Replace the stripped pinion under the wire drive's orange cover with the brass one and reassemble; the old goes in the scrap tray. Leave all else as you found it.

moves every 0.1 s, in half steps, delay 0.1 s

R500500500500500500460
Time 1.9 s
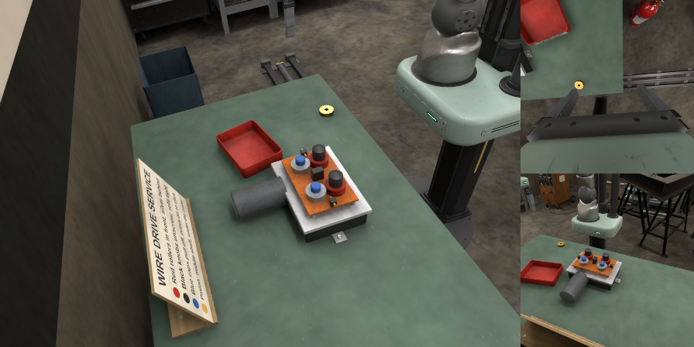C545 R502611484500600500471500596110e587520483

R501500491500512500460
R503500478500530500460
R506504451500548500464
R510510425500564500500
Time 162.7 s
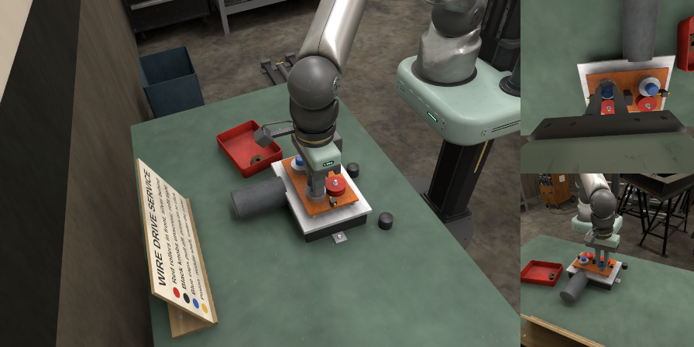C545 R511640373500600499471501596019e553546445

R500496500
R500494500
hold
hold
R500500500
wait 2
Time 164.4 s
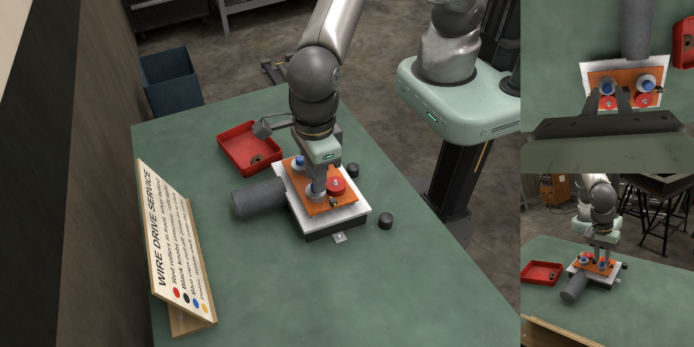C545 R511636373500600500471500596033e555544446

R548500558
R559516571
R562530573
R557540570
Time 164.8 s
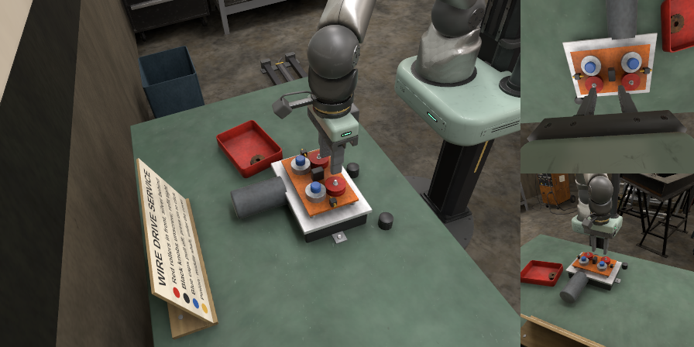C545 R521635385499600500471500596039e563535454

R549548560
R540552548
R528552533
R515544520
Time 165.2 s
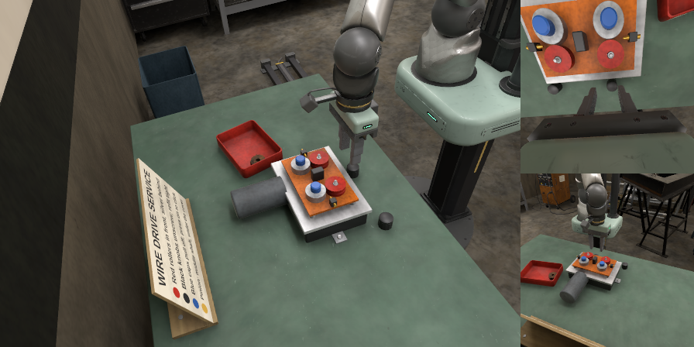C545 R532645398499600500471500596039e569530459

R506530509
R502518501
hold
hold
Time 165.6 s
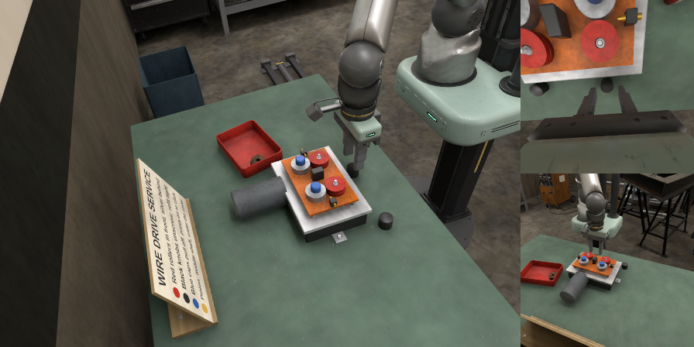C545 R534652401500600500471500596039e567531458

hold
R500508500
R500520500
R500530500
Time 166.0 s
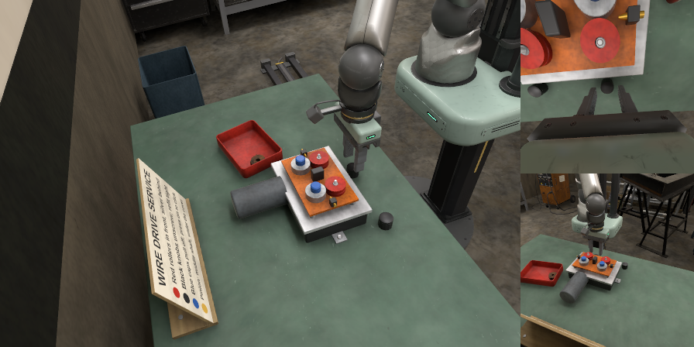C545 R534654401500600500471500596039e567531457

R500534500
R500526500
R500514500
R500506500
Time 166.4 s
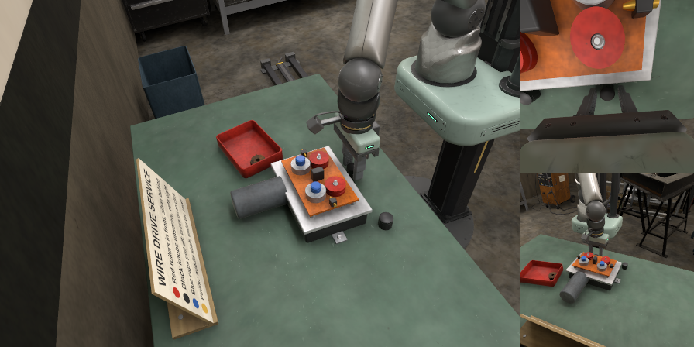C545 R534660401500600500471500596039e564534455

R500504500
hold
hold
R500500500500500500461
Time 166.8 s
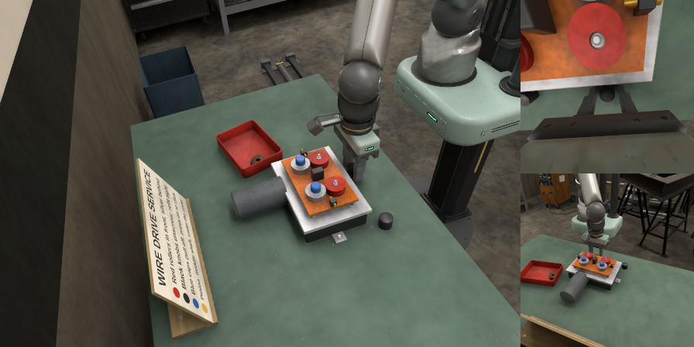C545 R534660401500600500471500596039e563534454

hold
hold
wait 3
R500492500
R500482500500496500500
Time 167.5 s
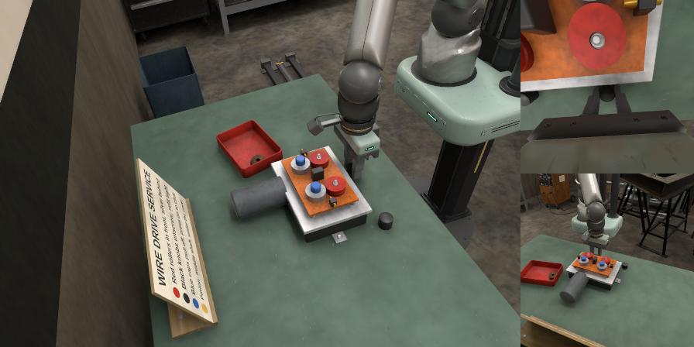C545 R534660401500600500471500596026e563534454

R497460501500476500500
R494442498500452500500
R491436496500426500500e501488542
R486442496501406498500e492494540
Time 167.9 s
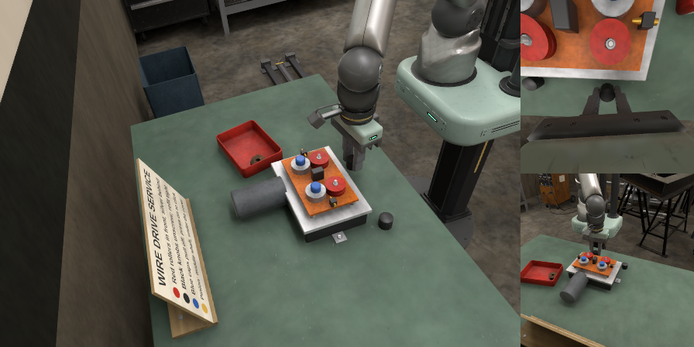C545 R534652401499600500453500588026e566531459

R481450497501398498500e489500534
R480456494500396500500e485502529
R477462492500394500500
R472468491500396500500
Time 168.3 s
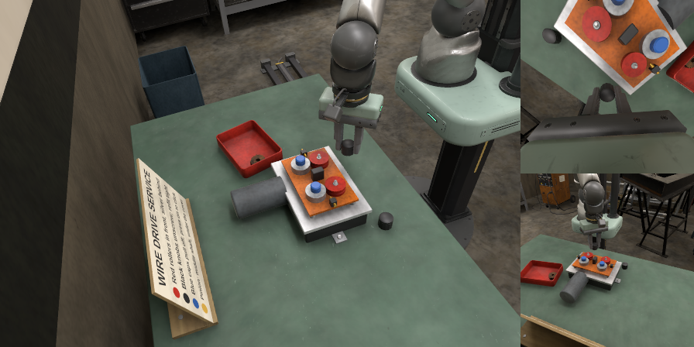C545 R530641400500600500406500533026e564531467

R472476491500396500500
R471480493500396500500
R471486493500396500500
R472490491500396500500
